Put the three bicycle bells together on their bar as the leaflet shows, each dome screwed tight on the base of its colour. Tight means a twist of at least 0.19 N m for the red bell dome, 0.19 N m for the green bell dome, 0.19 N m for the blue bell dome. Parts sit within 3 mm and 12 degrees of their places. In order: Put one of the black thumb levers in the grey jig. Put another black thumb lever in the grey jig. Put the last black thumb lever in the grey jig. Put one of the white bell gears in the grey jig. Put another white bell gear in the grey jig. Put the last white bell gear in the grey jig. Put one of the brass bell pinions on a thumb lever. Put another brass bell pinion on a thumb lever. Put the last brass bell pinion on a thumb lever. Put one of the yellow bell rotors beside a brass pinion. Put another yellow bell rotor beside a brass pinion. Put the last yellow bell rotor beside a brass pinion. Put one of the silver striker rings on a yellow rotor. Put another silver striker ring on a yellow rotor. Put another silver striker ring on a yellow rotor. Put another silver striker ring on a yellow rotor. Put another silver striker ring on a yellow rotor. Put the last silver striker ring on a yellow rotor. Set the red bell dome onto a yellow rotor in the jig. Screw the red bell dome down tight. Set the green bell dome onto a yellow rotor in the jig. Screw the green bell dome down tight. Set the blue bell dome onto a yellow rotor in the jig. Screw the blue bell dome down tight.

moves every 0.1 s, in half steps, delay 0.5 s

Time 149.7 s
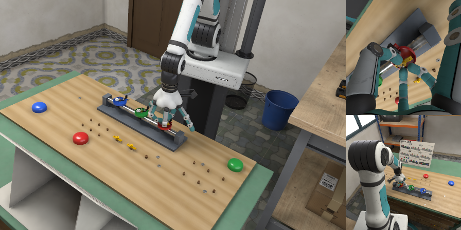C536 R512682489500600500438500422016t500484633i607465634m510513633r491513632l391464632e536546556

R409548439500512500500
R418560447499510501500
R439554460499508501500i501500499
R459536476499506501500
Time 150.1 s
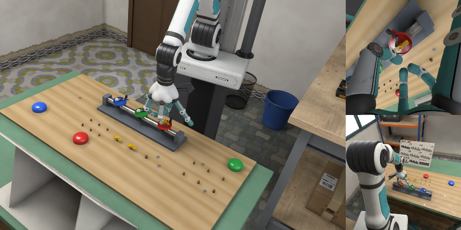C536 R504675484500600500435500424017t500484633i612464630m510513632r491513632l388464630e533548554

R480520487
hold
R499500501
hold
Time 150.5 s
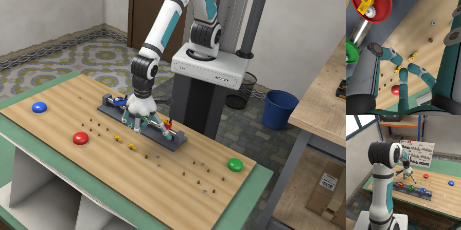C536 R486686472501600501429501429017t500484633i613463629m510513632r491514632l387464629e521559539

hold
hold
hold
R501500501
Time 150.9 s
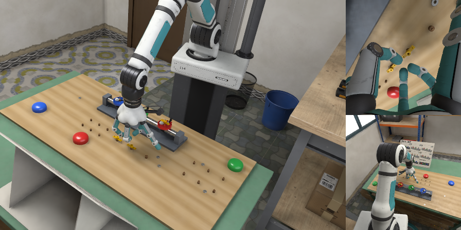C536 R482690469500600500428500431017t500484633i611464631m510513632r491514632l387464629e519561537

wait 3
R501500499500496500500t500497500m502502500r498502500
R503504497500490500500
R505512494500482500500t500498500
R507518490499478499500
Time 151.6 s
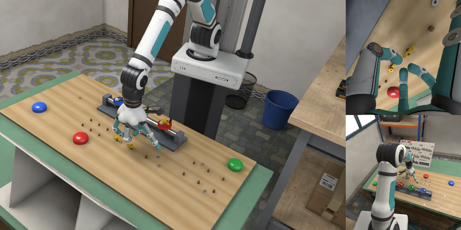C536 R482690469500600500428500431017t500484633i611464631m510513632r491514632l387464629e520561537

R505524491499480499500
R504528496499486501500
R503528500
R501522501500498500500
R500514503
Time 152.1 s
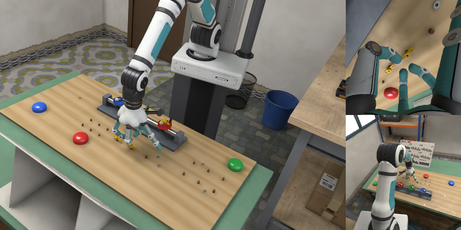C536 R483692468500600500435500424022t500481633i611464631m511515632r489515632l387464629e519563535

R499508501
hold
hold
hold
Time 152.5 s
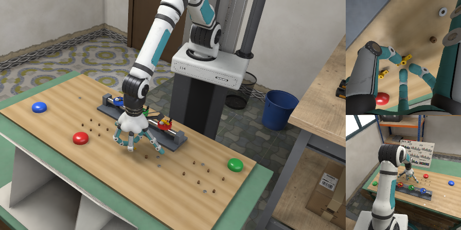C536 R484698466500600500441500419022t500481633i611464631m511515632r489516632l387464629e518566532

Rt500504500m498498500r502497500
Rt500505500m497496500r503496500
Rt500505500r503496500
Rt500505500m497496500r503496500
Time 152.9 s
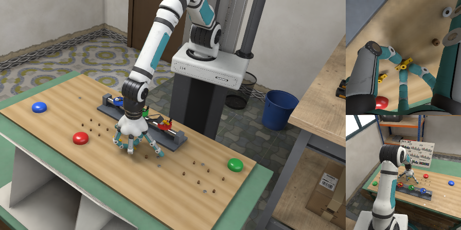C536 R484700466500600500441500419022t500481633i611464631m511515632r489516632l387464629e518567531

Rt500502500m498498500r501498500
Rt500501498i501500499m499499498r501499498l502500502
Rt500502497i497501502m499498497r501498497l505501504
Ri495502504l506502505
Rt500503499i495502504m498497499r502497499l506502505
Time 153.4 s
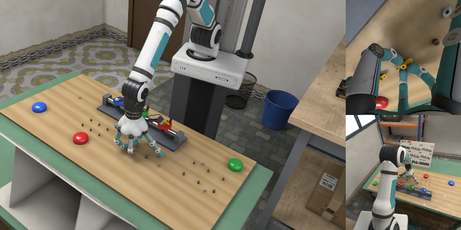C536 R484700466500600500441500419012t500487633i611464631m509512633r492512633l387464629e518567532

Rt500502500i497501502l506502505
Rl506502505
Ri501499499r501497498l506502504
Rl506502504
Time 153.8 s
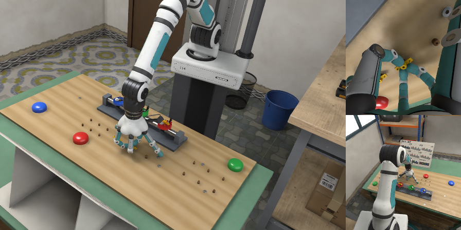C536 R484700466500600500441500419010t500488631i606466635m508511632r492511632l391465632e518567532

Rl507502504
R500494503l506502504
R500482503
R501462511
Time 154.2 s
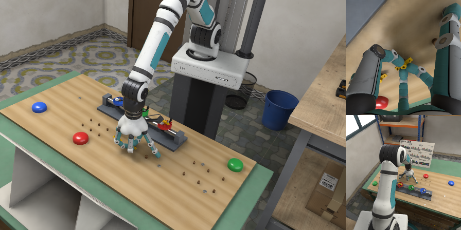C536 R483700466500600500441500419009t500488632i599468640m508511633r493511633l398467638e518567532

R504438525
R505422545500502500500
R506414571
R509422594500504500500
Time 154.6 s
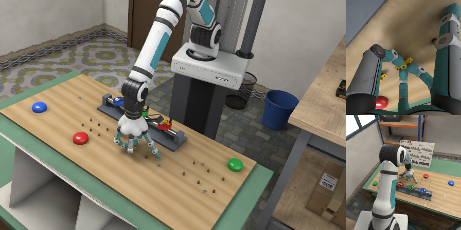C536 R484699466500600500441500419009t500488632i599468640m507511633r492511633l405469642e518566532

R512440614
R512466614500504500500
R509492600
R508508575503502500500t500502499m499497498r502497498l501500500
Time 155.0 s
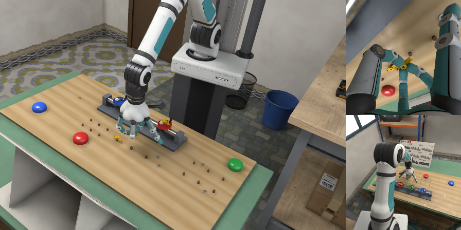C536 R485684475500600500441500419009t500488632i599468640m507510633r492511633l406470643e523555544

R505512548
R503508527
R501502511
hold
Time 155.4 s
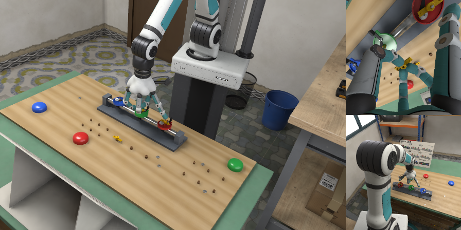C536 R487676498500600499439499421009t500488632i599468640m507510633r492511633l406470643e530545562

hold
R499502501
R499506501
R499510501
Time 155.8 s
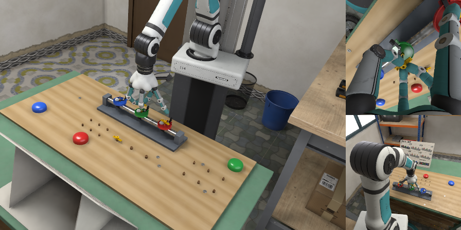C536 R488678505500600500438500421009t500488632i599468640m508510633r493511633l407470643e531544565

R501512501
R500510503
R500508503
hold
R500504500
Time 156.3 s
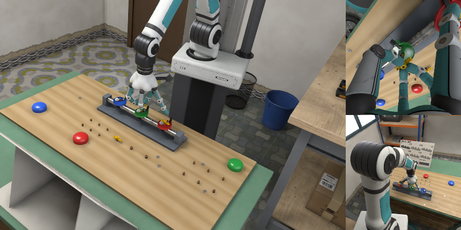C536 R488678505500600500438500421009t500488632i599468640m508510633r493511633l407470643e530545564

R499502501
hold
R499498501
hold
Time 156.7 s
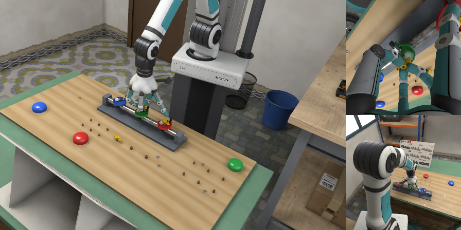C536 R488681505500600500438500421009t500488632i599468640m508510633r493511633l407470643e530545563

R500500500
hold
R501500501
Rm498498498r501496497
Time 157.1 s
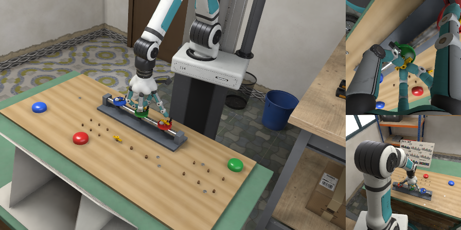C536 R488681505500600500438500421009t500488632i599468640m508510633r493511633l407470643e529545562

R500498503t500501500m499499499r501497498l498499499
R499498504i505499497l496499498
Rl496499498
R502500504i505499496m499498498l496499498
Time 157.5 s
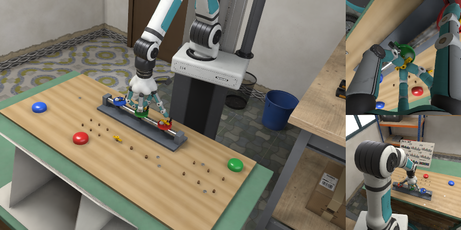C536 R488681505500600500438500421009t500488632i599468640m508510632r493511633l407470643e529545562

hold
Rt500502499i500500499
R501498501i497501502
Ri495501503r501496497l501500501
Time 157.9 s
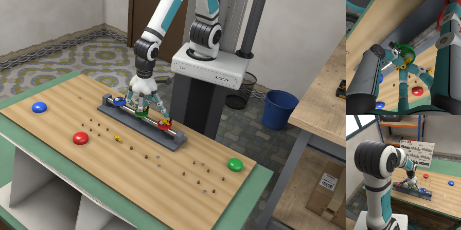C536 R488681505500600500438500421009t500488633i602467639m508510633r492510633l404469642e529545562

R500500500t500503498i493502504l503501501
R499500501m499497498l502501501
Ri495501503l502501501
Ri497501502l502501501
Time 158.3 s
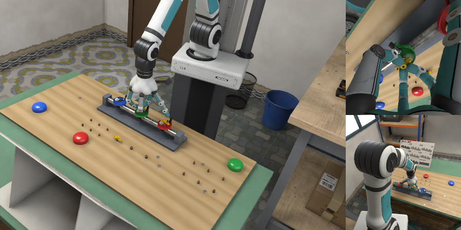C536 R488682505500600500438500421009t500488633i603467637m508511632r492511633l401468640e529545562

hold
hold
R500504503
R500508503
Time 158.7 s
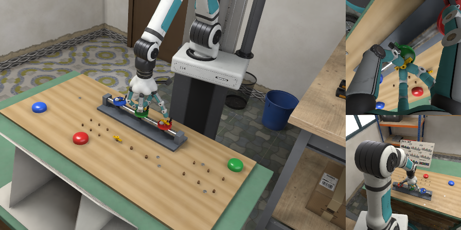C536 R488682505500600500438500421009t500488632i596469641m507510632r492510632l404469641e529545562

R499512501
R499512501
hold
hold
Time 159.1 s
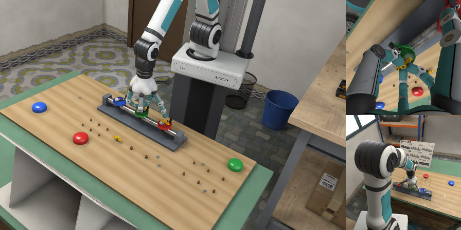C536 R488682505500600500438500421009t500488632i594469643m508510632r492510632l406470642e529546562

hold
Rt500501499m499499499r501499499
Rt500499500m500499500r500499500
Rm500501500r500501500
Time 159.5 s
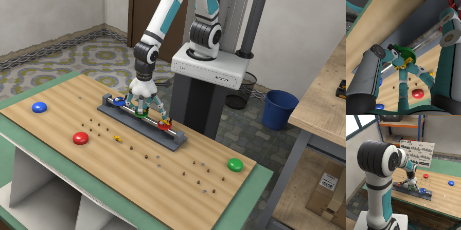C536 R488684505500600500438500421009t500488632i594469643m508510632r492510632l406470642e528546560

Rm501501500r499501500
Rt500499500m501502500
Rr499501500
Rt500497500m501502500r498502500
Rm501501500
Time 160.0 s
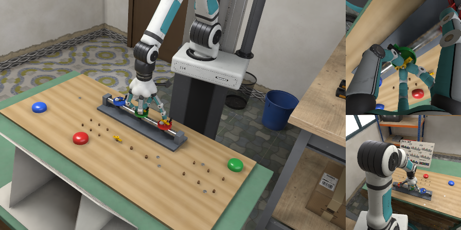C536 R488684505500600500438500421010t500487633i594469643m508510632r492510633l406470642e528546560

Rt500499500r499501500
hold
R501494501
R501484501
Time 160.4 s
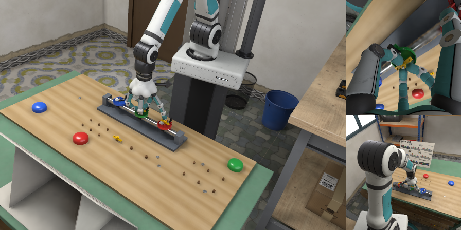C536 R488684505500600500438500421014t500485633i594469643m509512632r491512632l406470642e528546560

R497470497t500499500i503499498l497499498
R491456492i508497495l492497495
R479458478i512496492l487496492
R465474458i511496492m500501500l487496491
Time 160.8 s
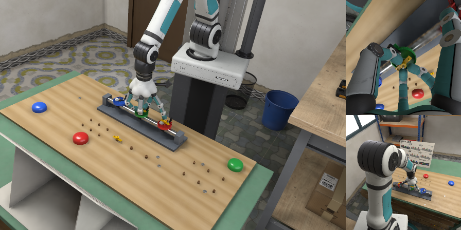C536 R488684505500600500438500421016t500484633i594469643m509513632r490513632l406470642e528546561

R449502437i510497493l490497492
R436526422500498500500i507498494l494498495
R434546421i505499496
R443558429499498499500l498499498
